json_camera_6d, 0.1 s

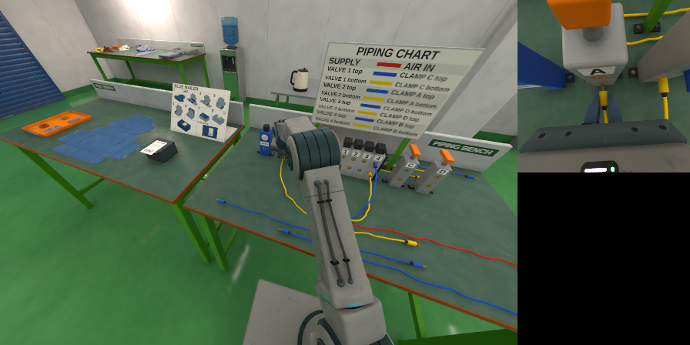R 130 -84 891, 15 40 91, 93 25 -26, 13. Base. Camera 607, 0 -73 -69
{"arm": {"position": [0.130, -0.084, 0.891], "rotation": [0.328, -0.885, 0.332, 0.933, 0.247, -0.263], "gripper": 0.013}, "base": [0.000, 0.000, 0.000]}

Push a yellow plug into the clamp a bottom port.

{"arm": {"position": [0.133, -0.087, 0.896], "rotation": [0.328, -0.884, 0.332, 0.932, 0.248, -0.263], "gripper": 0.000}, "base": [0.000, 0.000, 0.000]}
